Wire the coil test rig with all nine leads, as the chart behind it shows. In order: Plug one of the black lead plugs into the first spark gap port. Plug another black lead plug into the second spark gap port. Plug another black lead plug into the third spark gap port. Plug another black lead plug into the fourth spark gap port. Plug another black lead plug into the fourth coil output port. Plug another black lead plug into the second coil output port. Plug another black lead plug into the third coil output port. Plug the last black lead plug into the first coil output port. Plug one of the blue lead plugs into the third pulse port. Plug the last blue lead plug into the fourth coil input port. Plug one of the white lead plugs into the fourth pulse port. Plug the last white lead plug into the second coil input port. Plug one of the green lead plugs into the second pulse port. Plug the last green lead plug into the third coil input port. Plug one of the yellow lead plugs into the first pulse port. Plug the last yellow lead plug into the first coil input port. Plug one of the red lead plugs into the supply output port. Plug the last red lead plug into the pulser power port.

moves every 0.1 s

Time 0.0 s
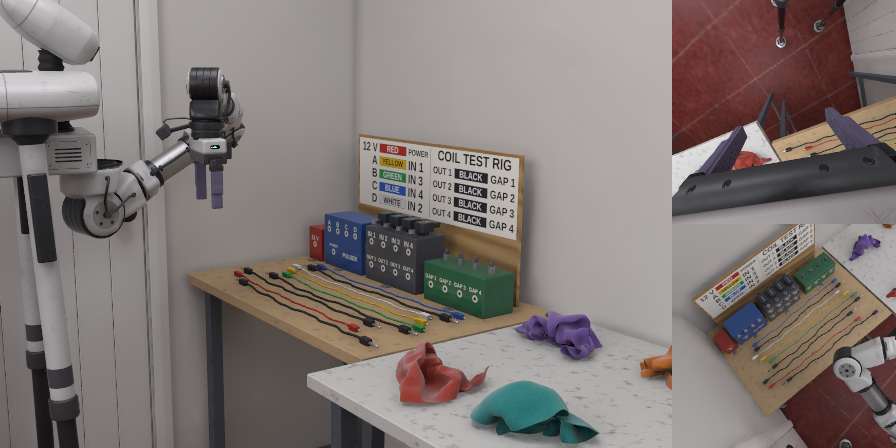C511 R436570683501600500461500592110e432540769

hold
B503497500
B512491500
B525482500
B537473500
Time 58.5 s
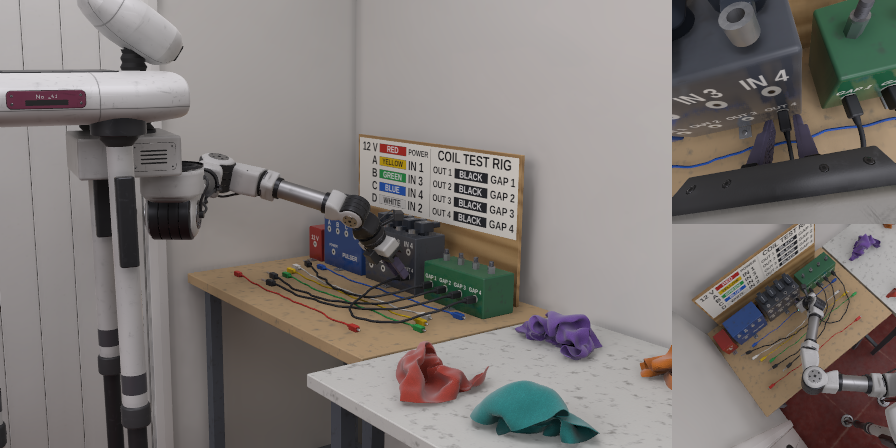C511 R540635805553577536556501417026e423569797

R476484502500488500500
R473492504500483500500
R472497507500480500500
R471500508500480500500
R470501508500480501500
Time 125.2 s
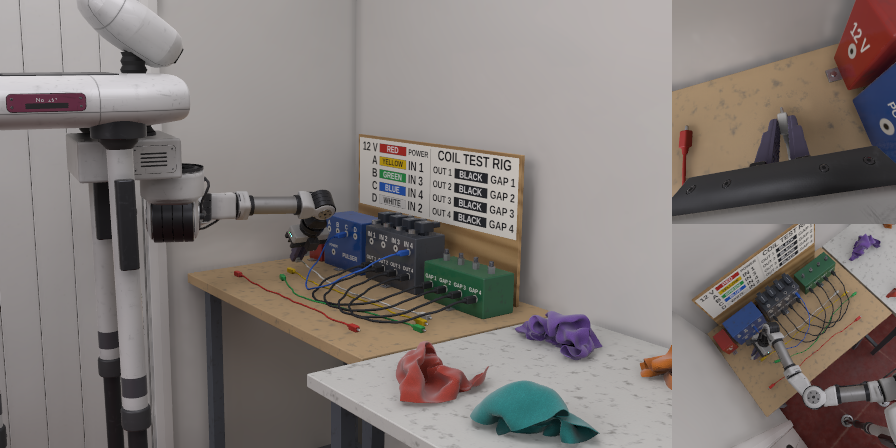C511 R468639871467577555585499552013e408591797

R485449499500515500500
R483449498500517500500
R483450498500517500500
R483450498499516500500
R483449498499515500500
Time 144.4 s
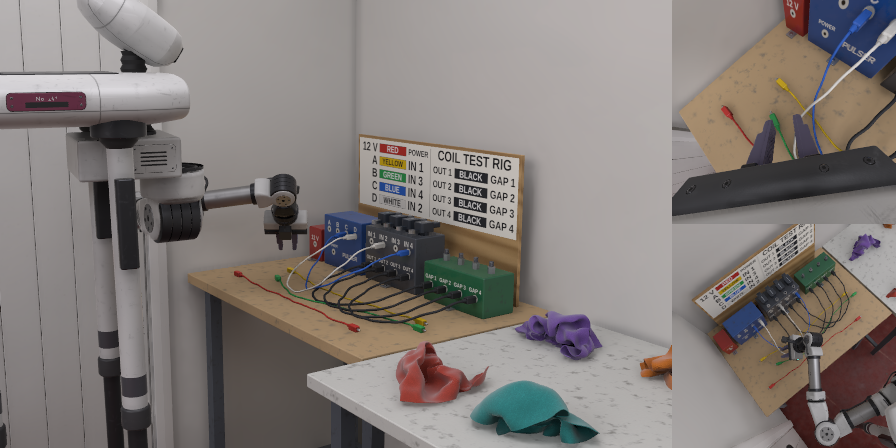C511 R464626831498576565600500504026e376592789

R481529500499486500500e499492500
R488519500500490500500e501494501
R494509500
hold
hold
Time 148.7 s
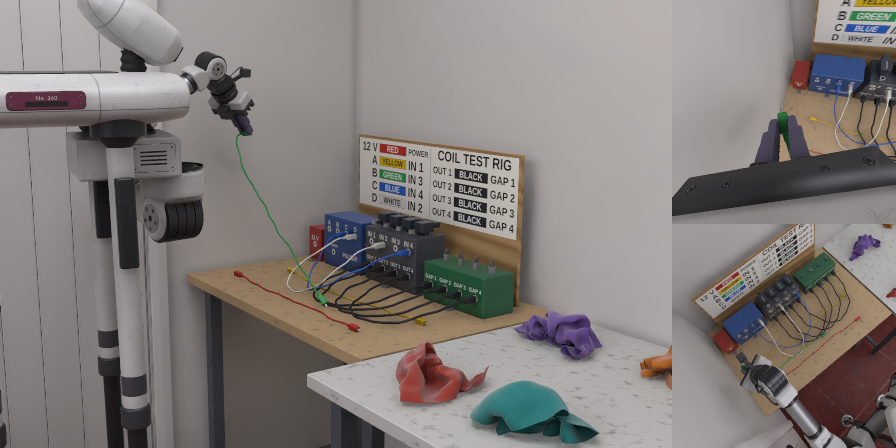C511 R435546857534577554584501446013e361556777

R487444511500514500500
R487445510500514500500
R488450509501513500500
R490459508501510500500e529480507
R494473505501507500500e524489508
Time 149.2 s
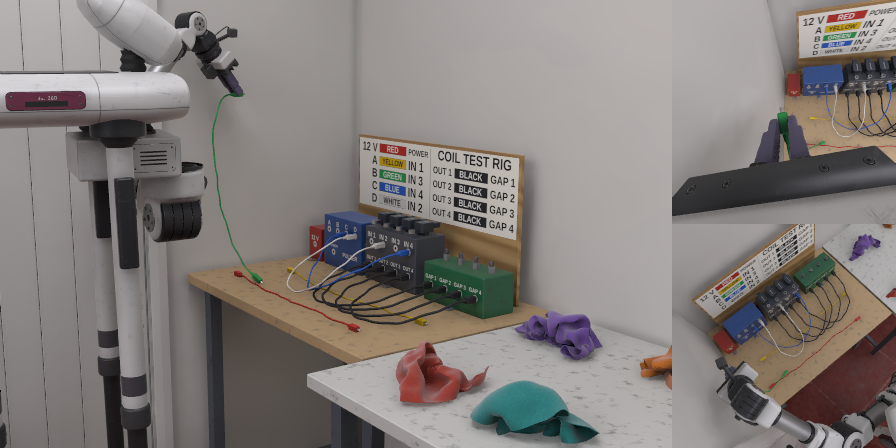C511 R430521862546576546570501429013e374543779

R498488503500503500500
hold
hold
hold
R500501500
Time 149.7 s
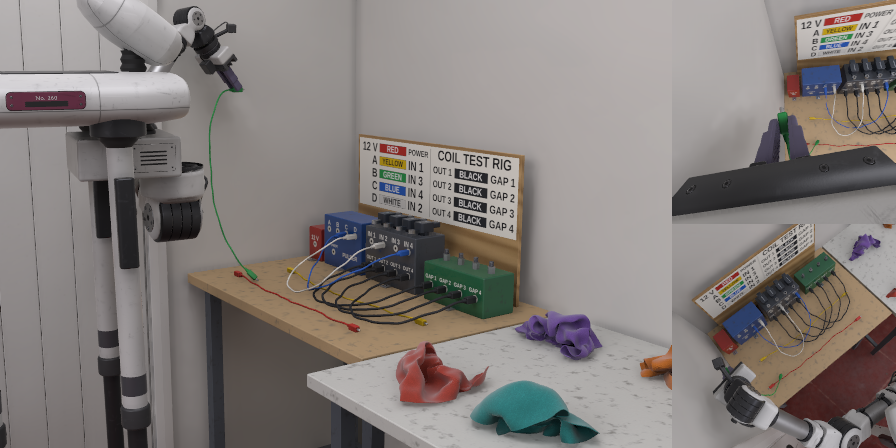C511 R429520862546576545569501428013e377542781

hold
hold
hold
hold
R507511501
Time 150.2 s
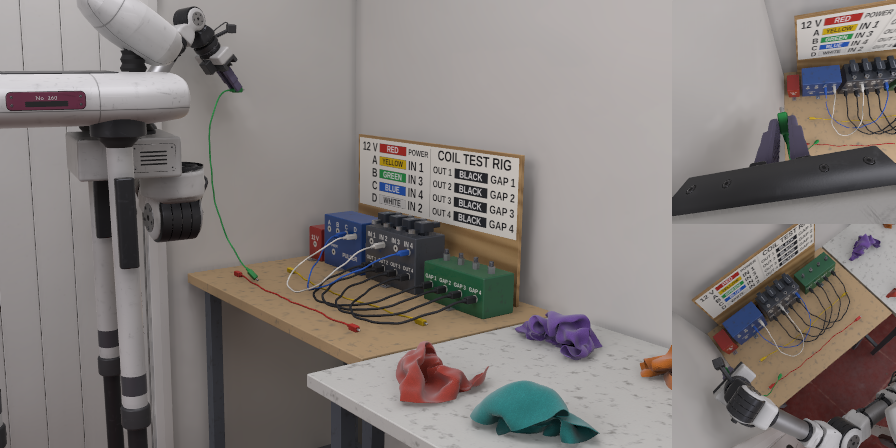C511 R429520862546576545569501428013e377542781

R514525501500501500500
R522539502500502500500
R527547502500503500500
R530551502500503500500
R530551502500503500500
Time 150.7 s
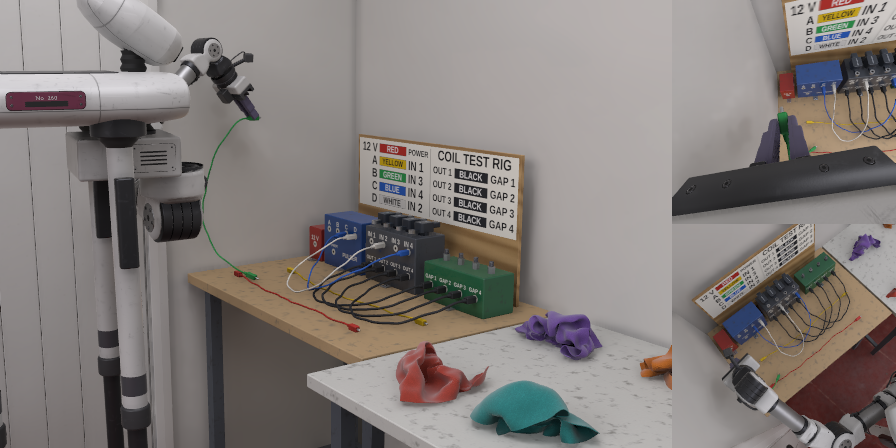C511 R442541863547576544567501425013e373555784

R530551502
R530551501500502500500
R531551501500503500500
R530551502500503500500e505533507
R530552502500503499500e508532508
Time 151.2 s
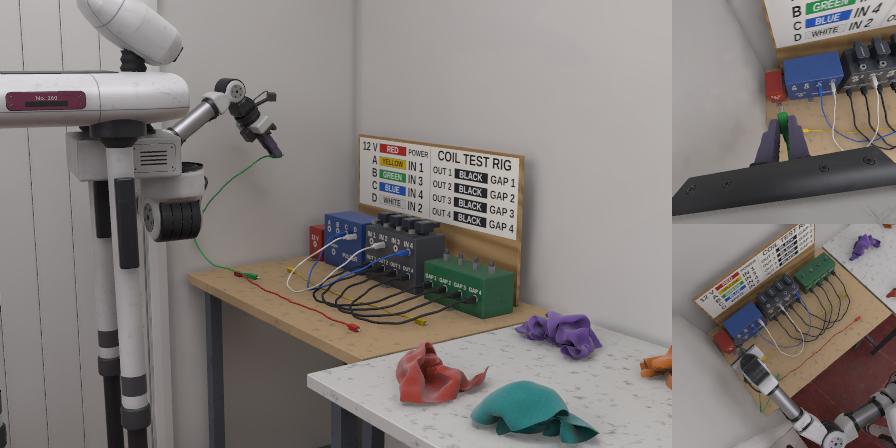C511 R457568865549576542563501423013e374571788

R530552502e508533506
R530551502500502500500
R530551502500502500500
R530551502500503500500
R530552502
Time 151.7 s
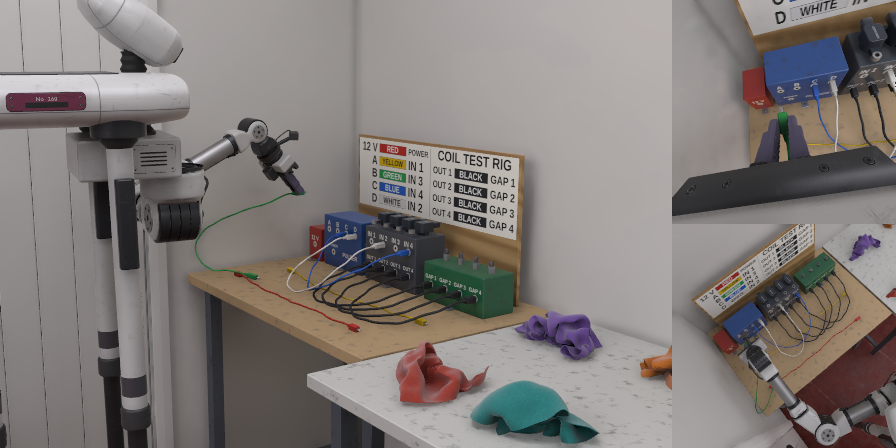C511 R472594866551576539560501420013e379586791

R530551502500502500500
R530550502500503500500
R527545504
R523539505500502500500
R518530506
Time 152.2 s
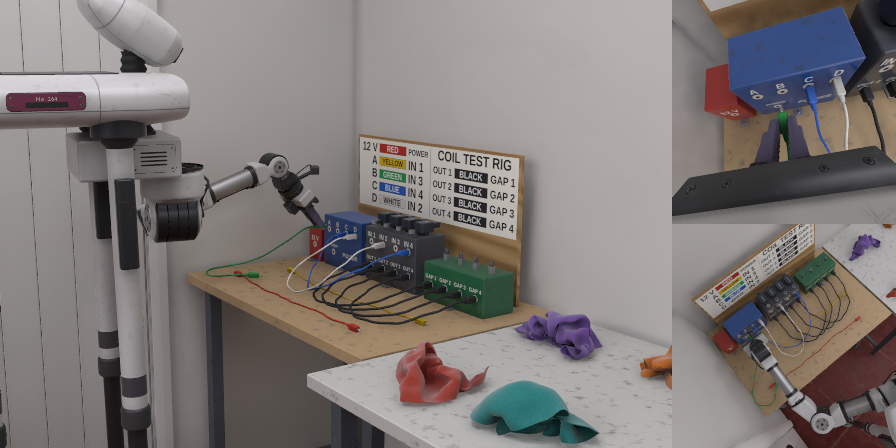C511 R486617868553576537557501418013e388597793

R513521507501501500500
R508512505
hold
hold
hold
hold
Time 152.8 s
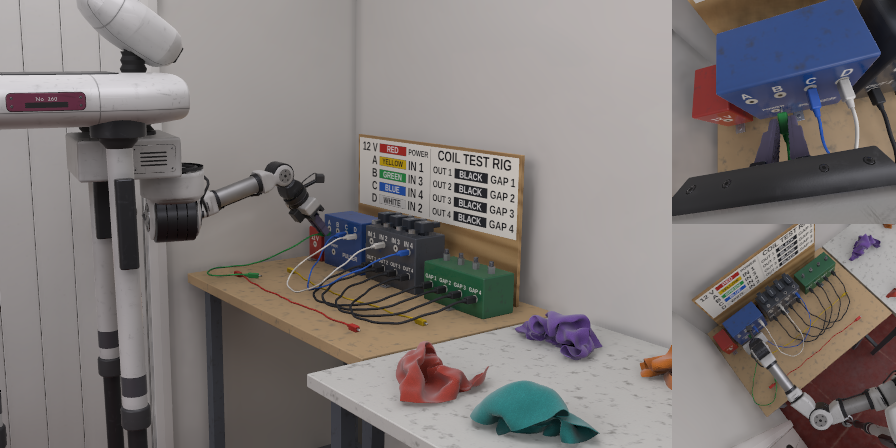C511 R489621870553576538557501418013e391600793

R505498502
R510498504499501499500
R512498505
R510500507
R509500506
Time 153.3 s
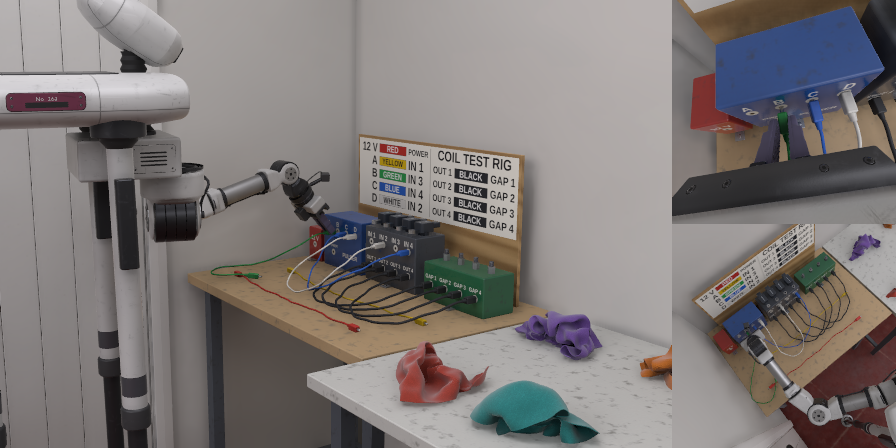C511 R493621872553576536556500417013e395598794

R509500505
R510500506
R510500506
R508500505
hold
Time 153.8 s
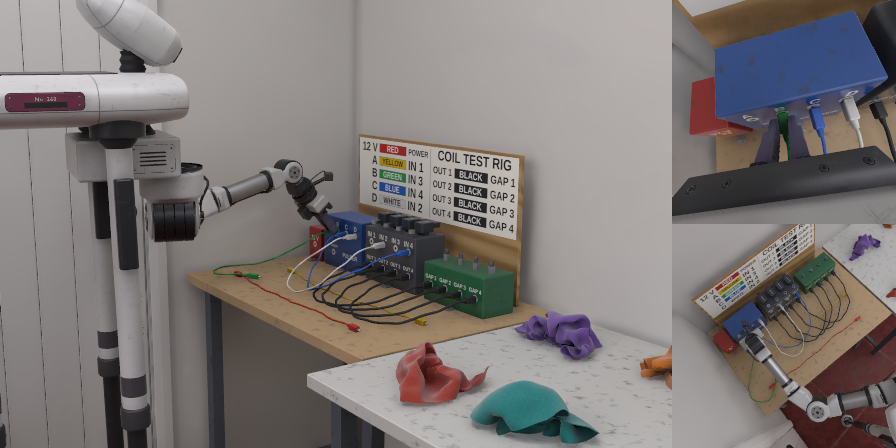C511 R495621874553577535556499417013e399597795

R503500502
R500500499
R499500499
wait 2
R500500499500500500513
hold
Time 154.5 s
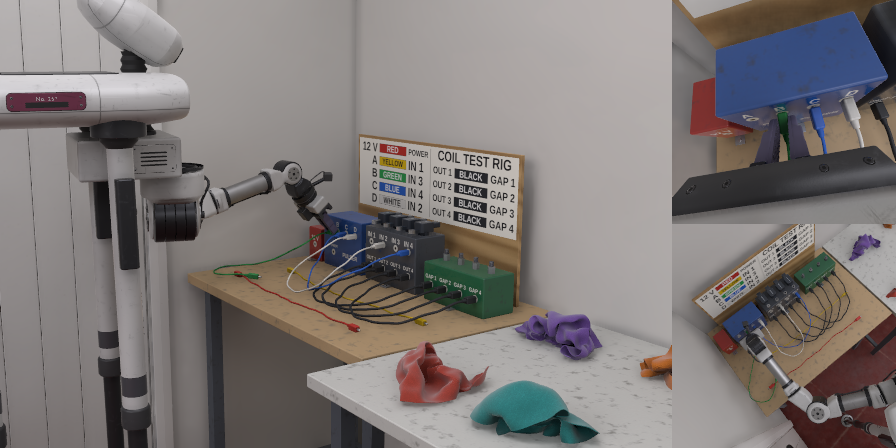C511 R495621874554576537556500417013e398598795

hold
hold
hold
hold
Re503506499
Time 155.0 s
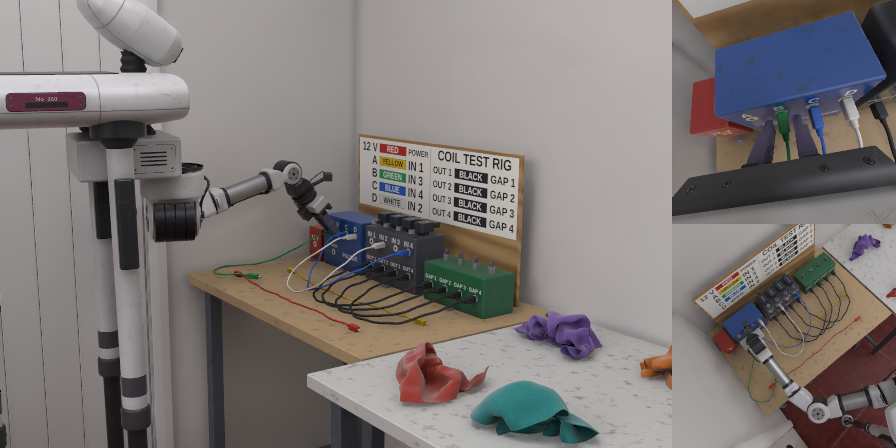C511 R495621873554576537556500417026e397598795

R500500500e507514498
R501500500e511520497
Re513523496
R500499499e513521496
R494491497e504512497
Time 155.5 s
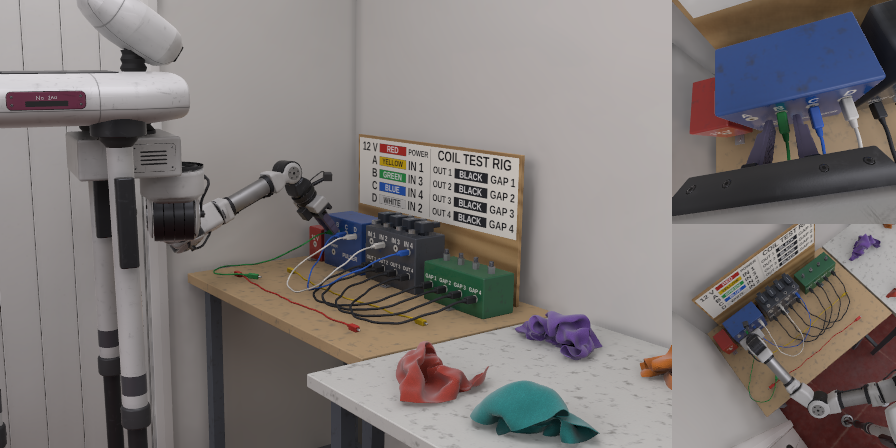C511 R494620873554576536556500417026e402607793

R488483493501501500500
R475485487502505500500
R466495481502510501500
R458506477502513501500
R456512476503514501500
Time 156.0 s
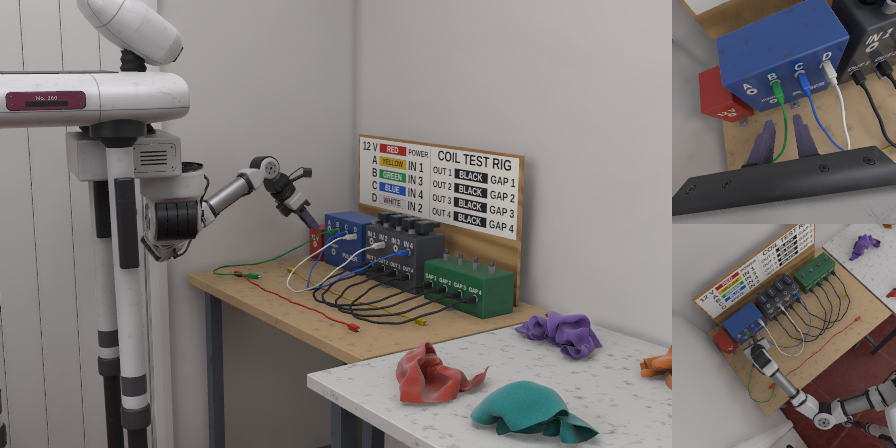C511 R479617865557575532544504411026e391612789

R454516475503513501500
R454516475502513501500
R454517475502513501500
R454517475502513501500
R454517475502513501500e475521472
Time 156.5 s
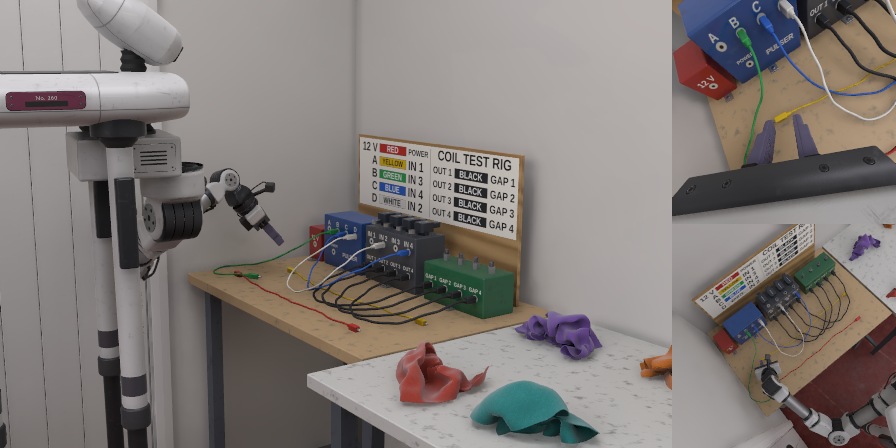C511 R455625852562575523524510403026e373623776

R454516475502514501500
R454516475502514501500
R456515476503513501500
R464513481502511501500
R474510486501508501500e495511485
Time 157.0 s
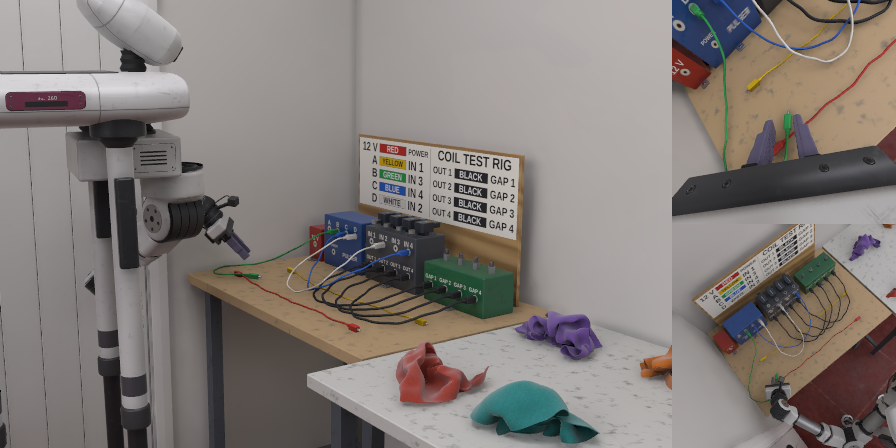C511 R435632841564575514503515401026e363631762

R486506492500505501500e501508493
hold
hold
hold
hold
R506502503497494500505
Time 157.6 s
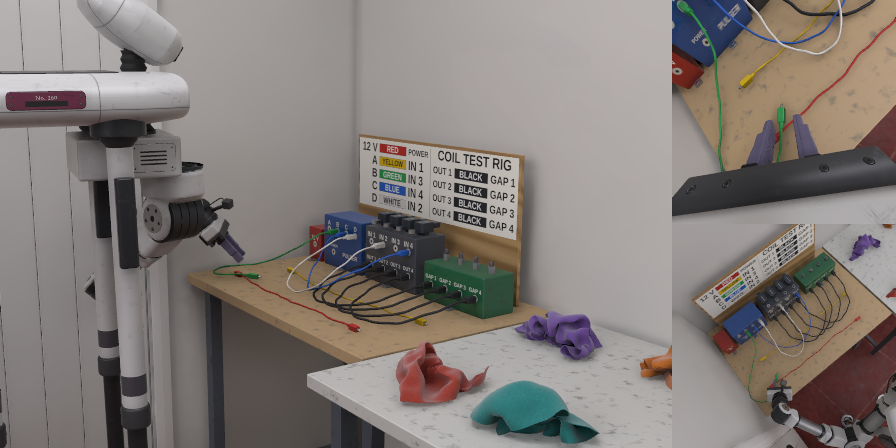C511 R432633839564576512500515401026e363633761

R512504507494488499500
R515506508492486499500
R513507508492486499500
R510510507494488499500
R509514505496491499500
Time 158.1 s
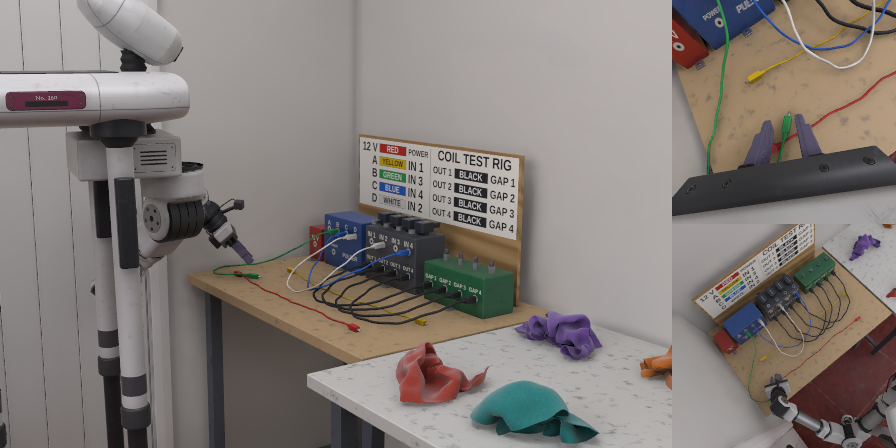C511 R438637843563576517522503402031e366635762

R505518503
R503520501499499500500
R500520501
R500518500
R500512500
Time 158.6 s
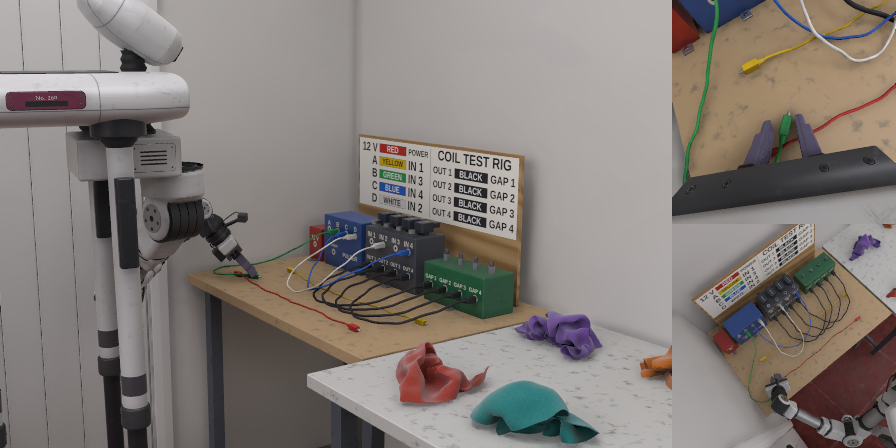C511 R440646844562576517526501403031e368639760

hold
hold
hold
R500499500500500500469
hold
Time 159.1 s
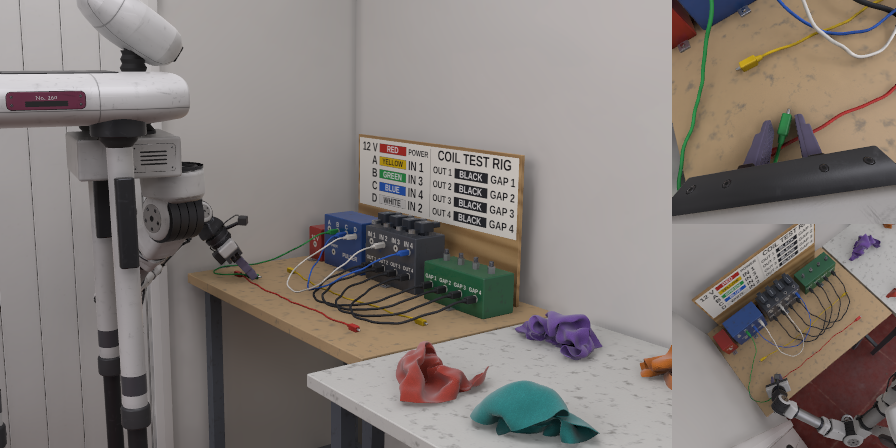C511 R440647844562576517526501403028e368639759

R500500500
hold
hold
hold
R500494499
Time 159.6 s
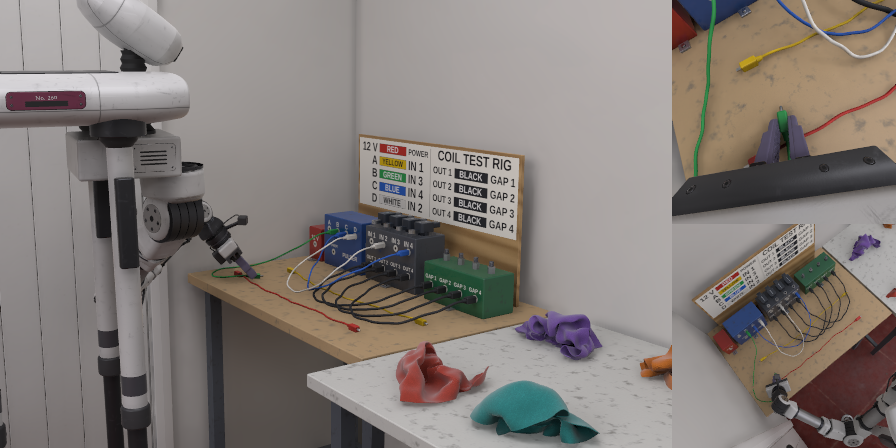C511 R440647844562576517526501403013e368639759

R501481498
R506466496500498500500
R514455493500497500500
R523450490500496500500
R529451489500495500500
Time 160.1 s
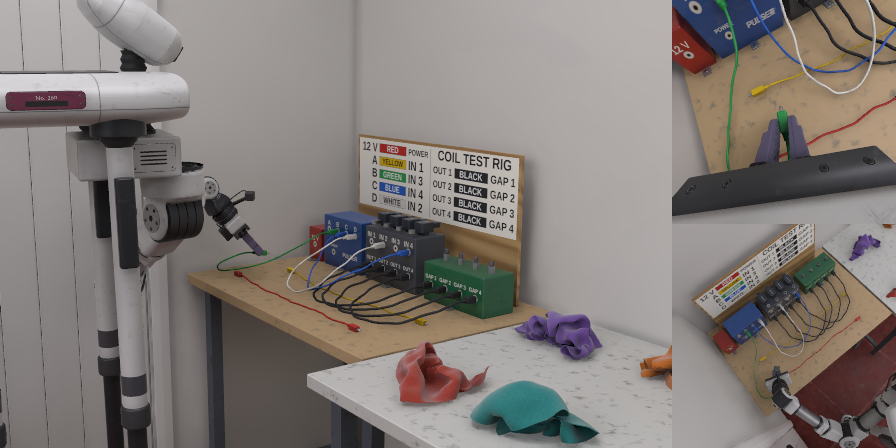C511 R447627841561577520530501405013e367633765

R535457487500495500500
R542465484500495500500
R548475481500494500500
R551486479500494499500
R553494479500495499500
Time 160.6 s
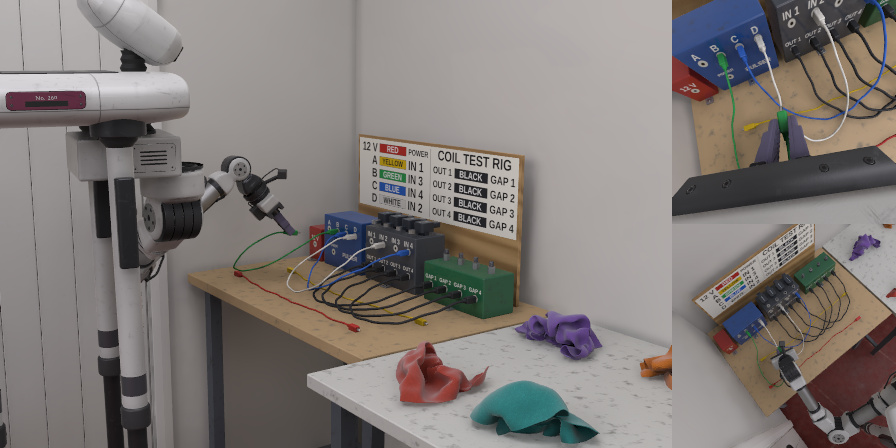C511 R469614832559576526539501408013e374624776

R554499479500495500500
R554500479500495500500
R554500478501495500500e536497516
R554500478501495500500
R554500478500495500500
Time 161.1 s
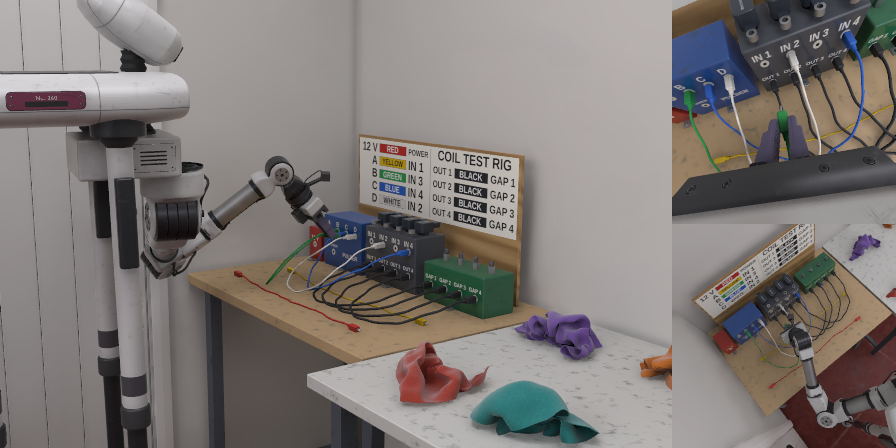C511 R498614821556577531547501412013e391622785

R554501478500495499500
R554503478500495499500
R551507482501495500500
R544511488501496500500
R534516495500496500500
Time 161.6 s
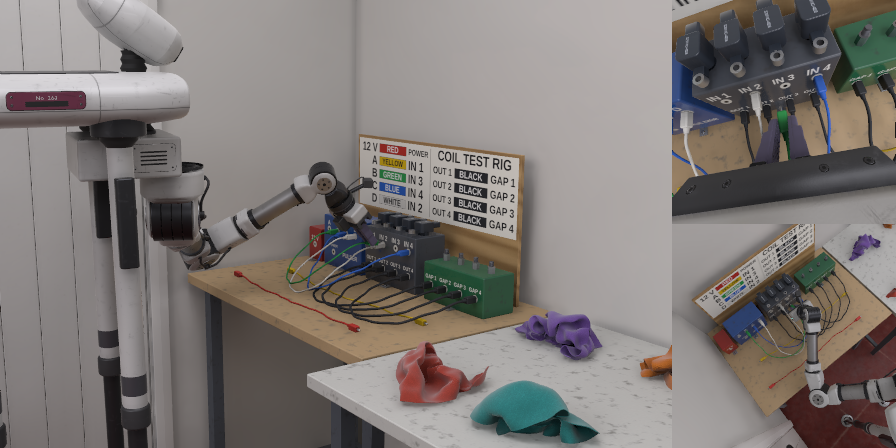C511 R523617813554576536555501416013e412618790

R523517502500497499500
R513514504500498500500
R505507503
hold
hold
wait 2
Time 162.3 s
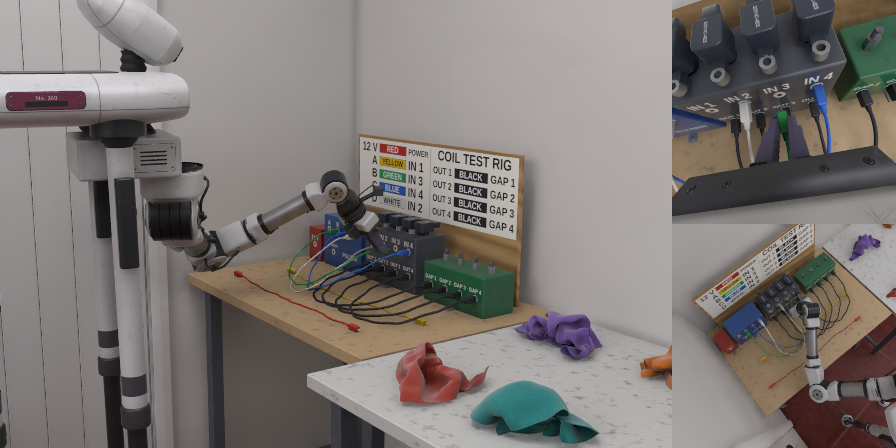C511 R528622814553576537557501418013e417619789

R504499502500500499500
R508499505
R510500506
R509500505
R508499505
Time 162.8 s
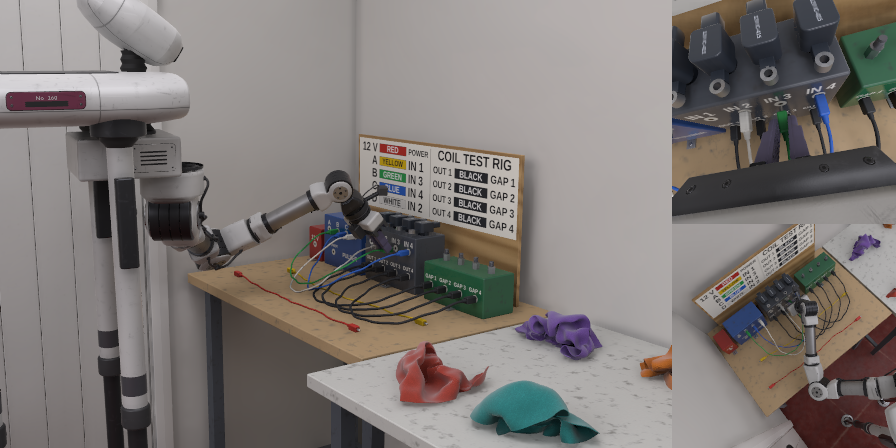C511 R531622816553576537557500418013e420618790

R507499505
hold
R504501503
hold
hold
R507501505
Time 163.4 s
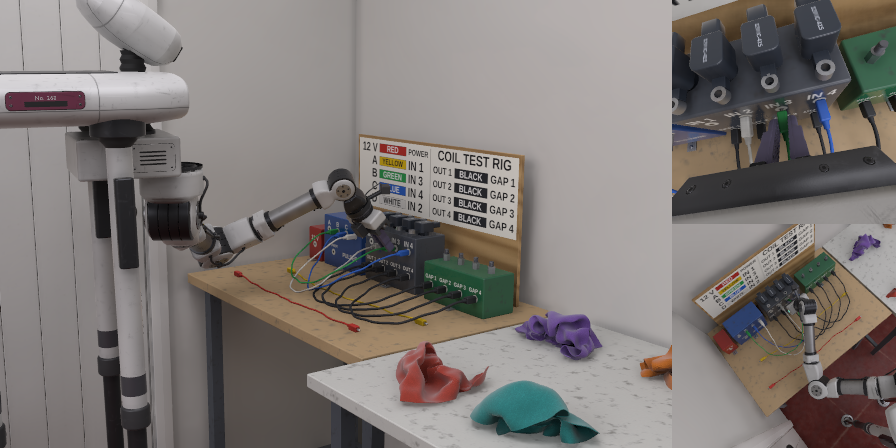C511 R532621816553577536557500418013e421617790

R510501507
hold
hold
R503501503
R500501500
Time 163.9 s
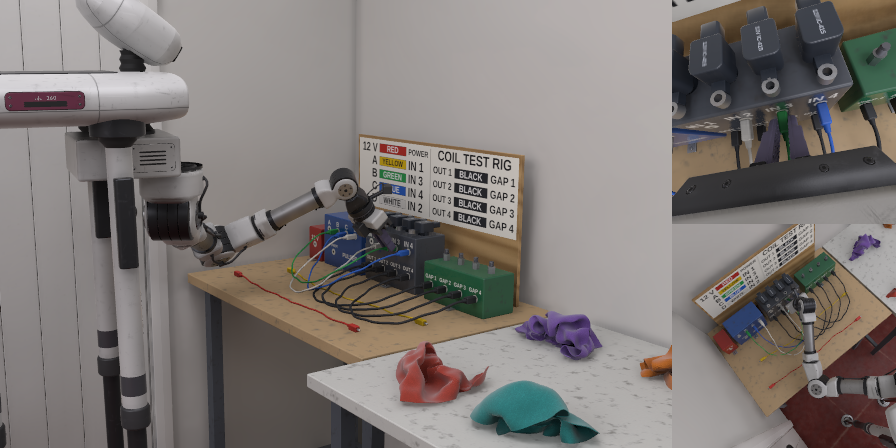C511 R533621817552577536557500418013e422616790

R499501500
hold
hold
hold
R500501500500499500513
hold
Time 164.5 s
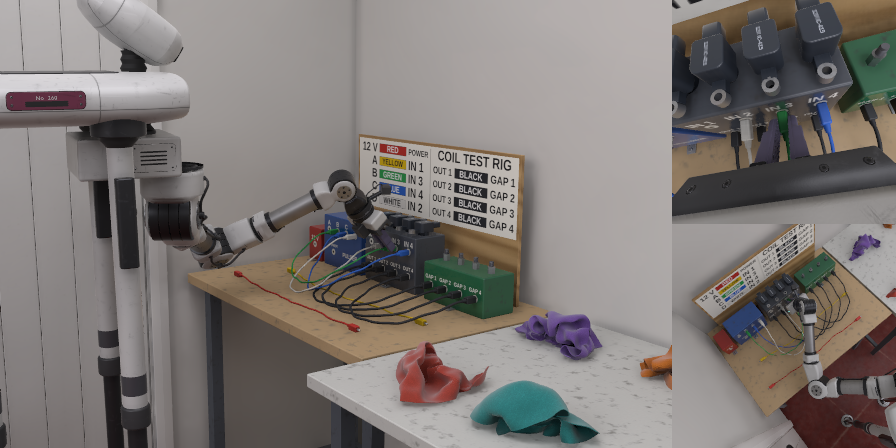C511 R533621817554576537557500418013e421617790

hold
hold
hold
hold
R499498500
R493489499
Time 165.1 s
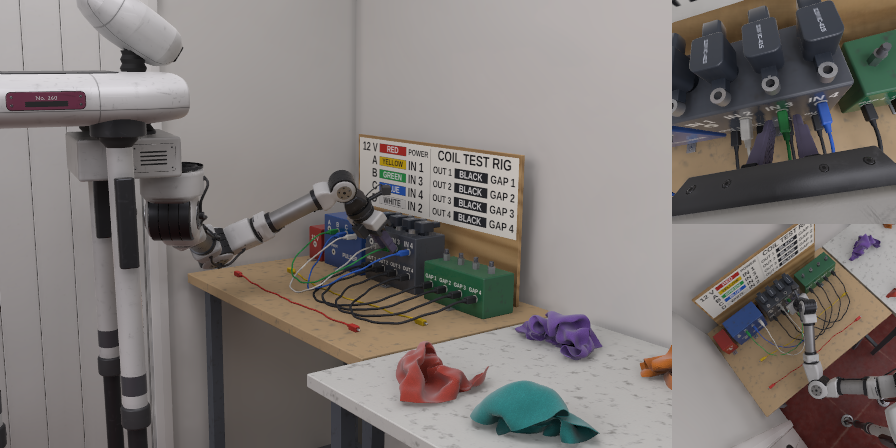C511 R533621817553576537557500418026e421617790

R486480500500498500500
R480481506500492500500
R476489512499485501500
R475496517500481501500
R474500519500480500500
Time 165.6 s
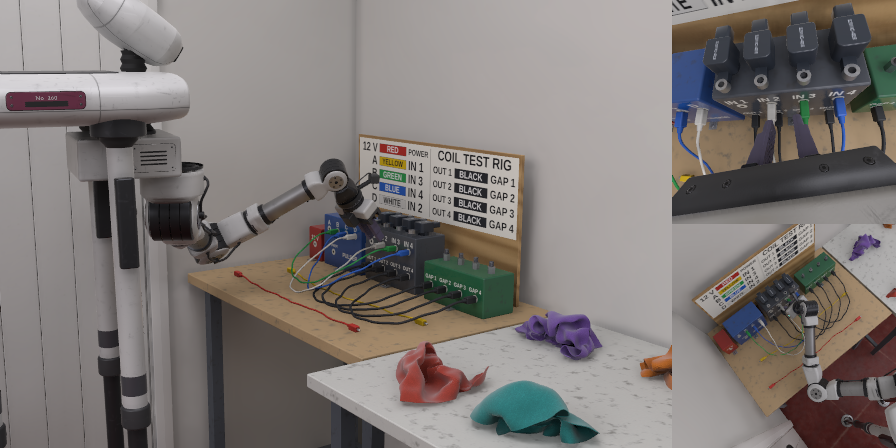C511 R523615821546576546571500429026e418614791

R473502520500480500500e491498501
R472503521500479500500e486488505
R470503522500479500500e481477508
R468503523500480500500e479471509
R467503524500480500500e479470508
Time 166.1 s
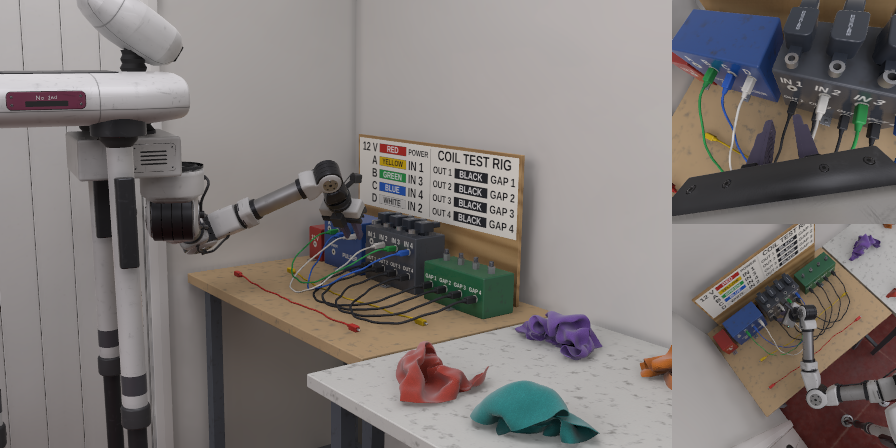C511 R508616832527576559591499459026e410607794

R467503524500480501500e481472506
R467503522500480501500e486476504
R468502521500480500500e487476503
R469503521499480500500e488473503
R469503521499480500500e492473503
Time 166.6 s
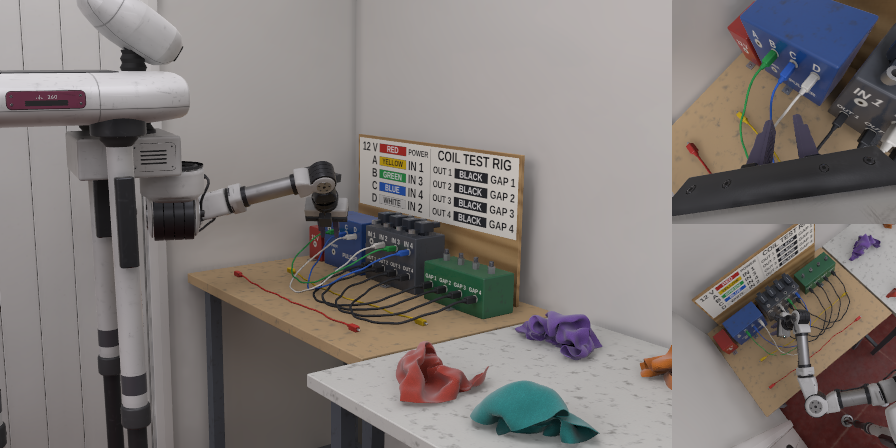C511 R492617843505576564600499493026e402594796

R469503520500480500500e493475502
R469503520500480500500e495481501
R469502520500480501500e498477501
R469502519500480501500e500482501
R470502518500480500500e500486501
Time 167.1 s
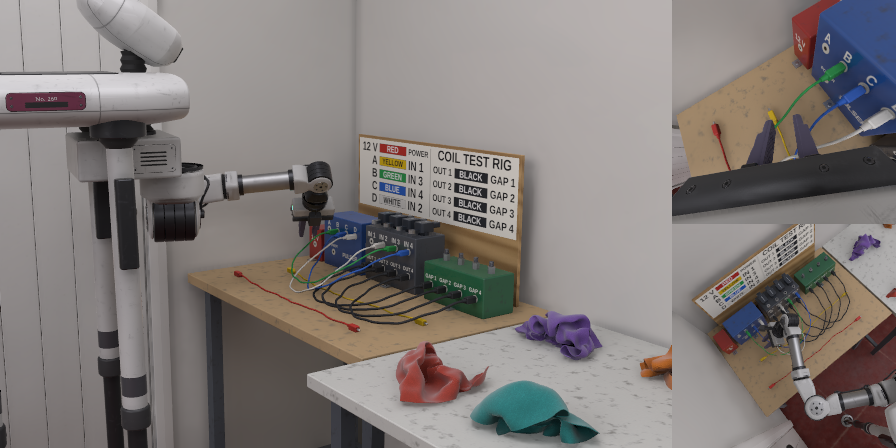C511 R476619853482576562596500528026e400583797

R471503518500480500500
R474502516500482500500
R479503513500485500500
R488501508500491500500
R495500503
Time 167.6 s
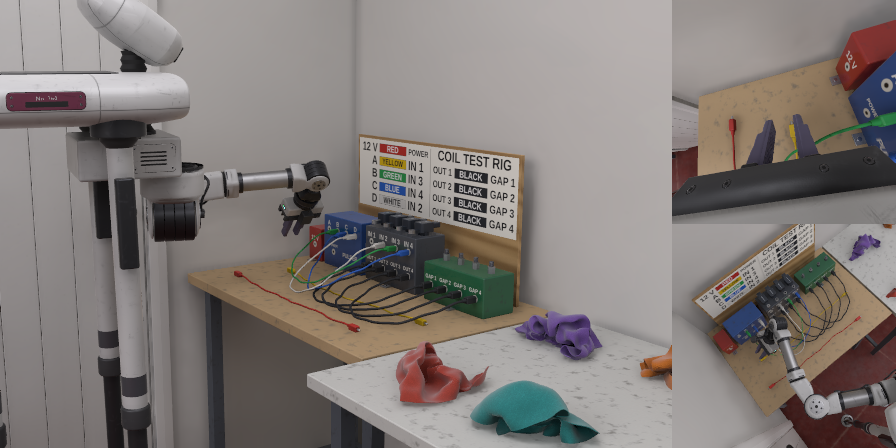C511 R464620860466577554584499554026e401581797

hold
hold
hold
R502518500500501500500e501498501
R503536500500502501500
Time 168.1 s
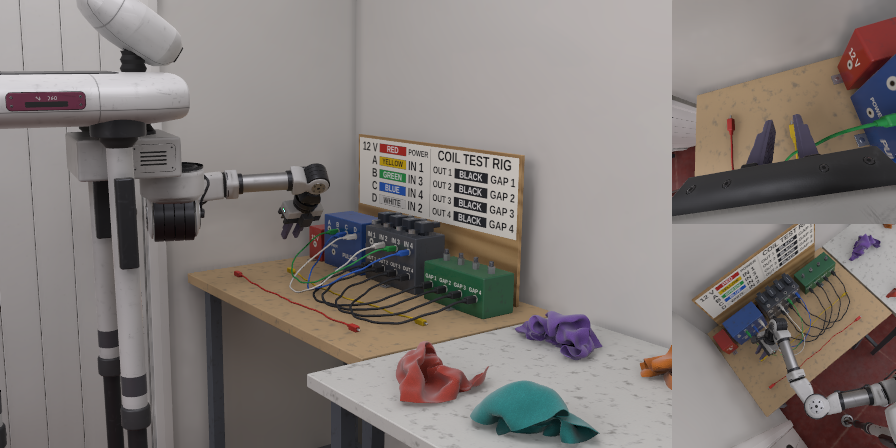C511 R464624860466577554584500554026e400581797

R504543501500502501500
R503539500500502500500
R502532500
R500528500
R501525500
